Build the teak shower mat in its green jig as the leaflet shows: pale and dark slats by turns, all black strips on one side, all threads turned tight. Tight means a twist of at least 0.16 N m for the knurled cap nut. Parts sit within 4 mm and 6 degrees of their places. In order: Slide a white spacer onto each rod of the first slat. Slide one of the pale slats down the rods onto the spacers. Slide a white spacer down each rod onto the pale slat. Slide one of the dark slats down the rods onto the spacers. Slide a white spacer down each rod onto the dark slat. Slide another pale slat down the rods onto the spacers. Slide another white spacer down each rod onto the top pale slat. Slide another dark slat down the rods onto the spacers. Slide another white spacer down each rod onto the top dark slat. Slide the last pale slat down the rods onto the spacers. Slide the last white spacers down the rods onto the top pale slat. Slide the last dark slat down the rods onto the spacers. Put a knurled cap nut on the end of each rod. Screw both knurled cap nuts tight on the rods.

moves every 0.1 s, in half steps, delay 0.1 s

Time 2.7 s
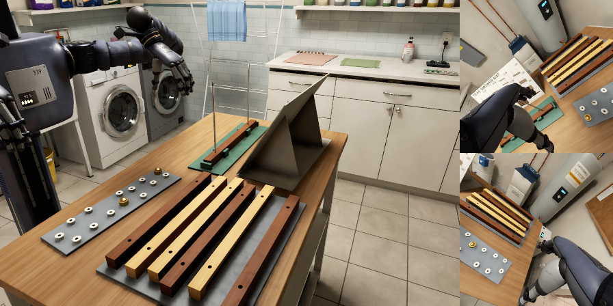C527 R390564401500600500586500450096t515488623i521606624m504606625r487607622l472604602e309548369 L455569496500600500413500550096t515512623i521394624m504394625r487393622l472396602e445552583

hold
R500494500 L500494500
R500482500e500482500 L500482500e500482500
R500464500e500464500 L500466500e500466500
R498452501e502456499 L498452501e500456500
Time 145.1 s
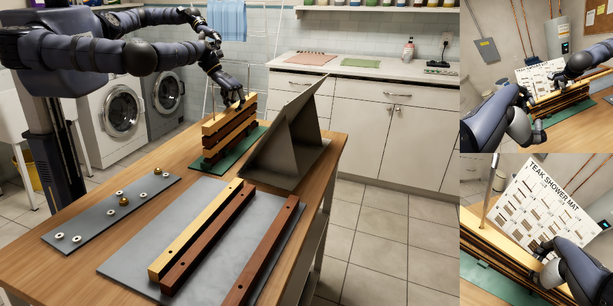C527 R504596532502600499590498456022t515532624i523570625m506569625r491541559l479538554e442541472 L481560592497585448416526548019t517477606i517429607m507456574r490460566l479461559e396531672

Rt500498500i500502500m500502500l500501500
Rt500498500i500503500m500503500
Rt500497500i500504500m500504500
Rt500489500i500506500m500506500r500500502l500500502
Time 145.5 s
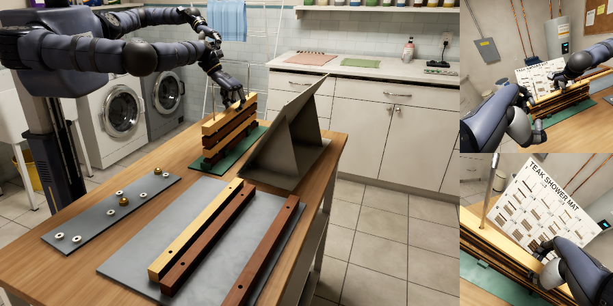C527 R504596532502600499590498456029t515529624i523573625m506573625r491541558l479539554e442541472 L481560592497585448416526548019t517477606i517429607m507456574r490460566l479461559e396531672

Rt500490500i500503500m500503500r500499504
Ri500499500m500499500
Rt500498500m500498500r500498503l500500502
Rr500500502
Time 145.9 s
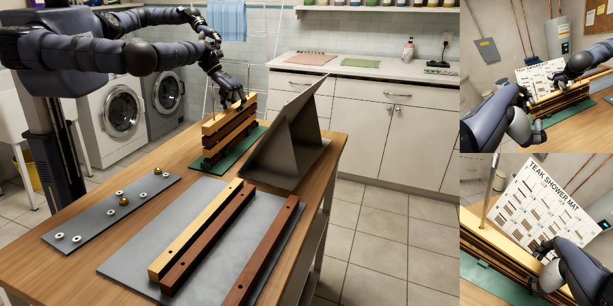C527 R504596532502600499590498456040t515519624i523575625m506575625r491540562l478539556e442541472 L481560592497585448416526548019t517477606i517429607m507456574r490460566l479461559e396531672

R500490500r500500502
R500476500l501500502
R499460498r499500502
R499452498
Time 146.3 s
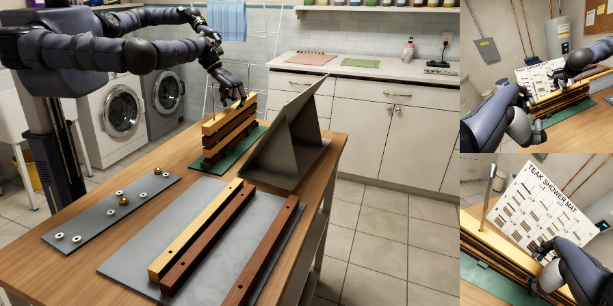C527 R504591532502600499590498456040t515519624i523574625m506574625r490540565l479539559e442539471 L481560592497585448416526548019t517477606i517429607m507456574r490460566l479461559e396531672

R500458500r500501501
R500472500
hold
R500496500
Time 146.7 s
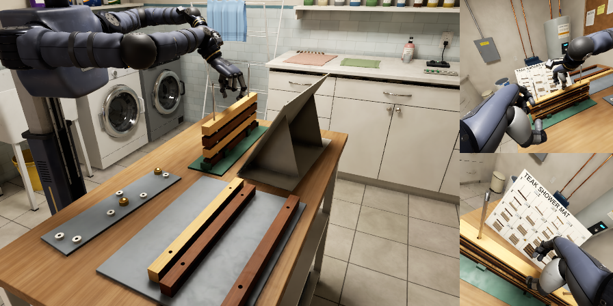C527 R504585532502600499590498456040t515519624i523574625m506574625r490540566l479539559e442536471 L481560592497585448416526548019t517477606i517429607m507456574r490460566l479461559e396531672

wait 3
Rt500497501i500504501m500497499
Rt500488502i498514502m499484489
Rt500478501i496524501m499473472
Rt500474498i494524498m500476461
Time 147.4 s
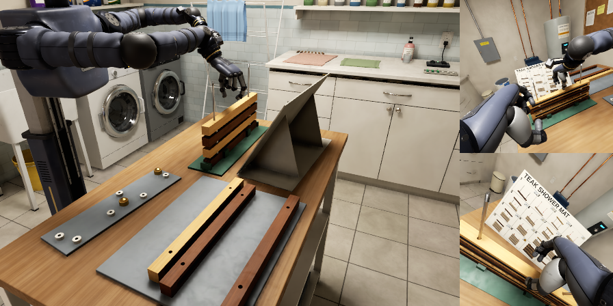C527 R504585532502600499590498456047t515511626i522584627m505563618r490540566l479539559e442536471 L481560592497585448416526548019t517477606i517429607m507456574r490460566l479461559e396531672

Rt500481497i494516496m501486467
Rm501496479
Rt500496499
Rm500500495
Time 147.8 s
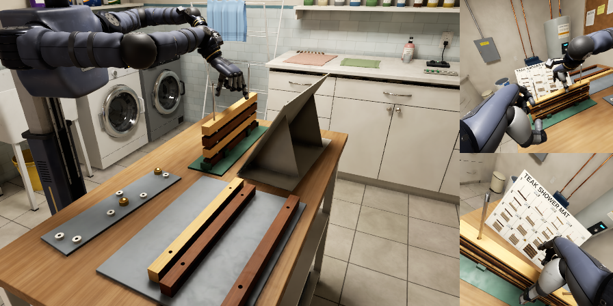C527 R504585532502600499590498456069t515489623i516603625m506544578r490540566l479539559e442536471 L481560592497585448416526548019t517477606i517429607m507456574r490460566l479461559e396531672

hold
R498500501t500503501i500497501
R491500504503494501500t500511502i500488501
R478502509506488500500t500511501e498496479
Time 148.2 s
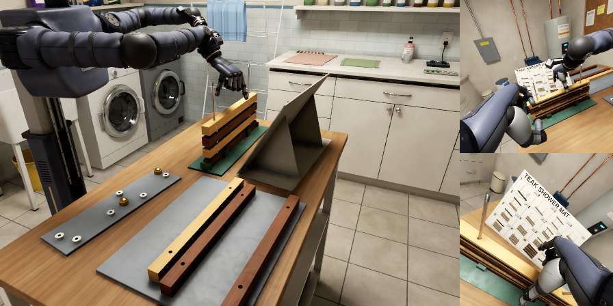C527 R503585532501600500591499458064t515492624i515598626m506544575r490540566l479539559e442536470 L481560592497585448416526548019t517477606i517429607m507456574r490460566l479461559e396531672

R457502517512478497500t500512500i500490496
R437502526516468498500t500509496i500491489
R424502531519460499500t500510490i501489482
R423504534519458499500t501512483i501490486
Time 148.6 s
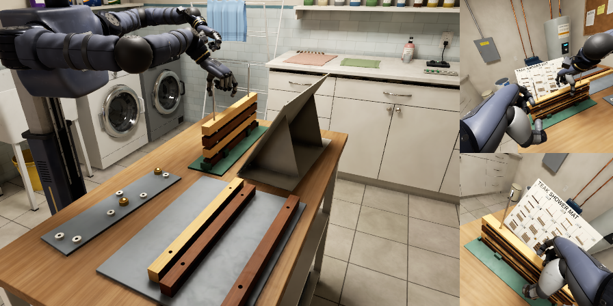C527 R491585538502599511598500480040t515507621i516581615m506544575r490540566l479539559e440538460 L481560592497585448416526548019t517477606i517429607m507456574r490460566l479461559e396531672

R432504530519462499500t501510486i501490493
R443504525515470500500t501511491i500497498e488514466
R462502518511480500500t500507498i500498500e492508481
R479500511506488500500t500504499i501494499m500500499e495506489
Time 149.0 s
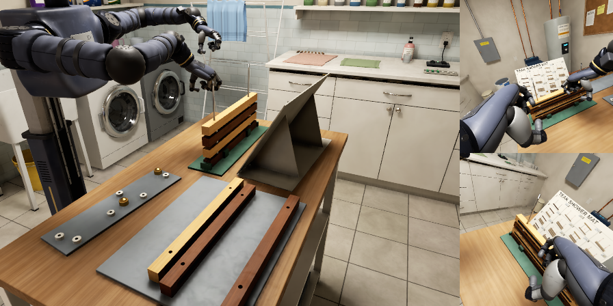C527 R478586544499597522600500503023t517521607i517574607m506544575r490540566l479539559e438542453 L481560592497585448416526548019t517477606i517429607m507456574r490460566l479461559e396531672

R489500505504494500500t499498500i500498500e498502494
Rt500502499i500498500
Rt500504499i500495499r500500499
Rt500501500i500500501m500500501r499500500
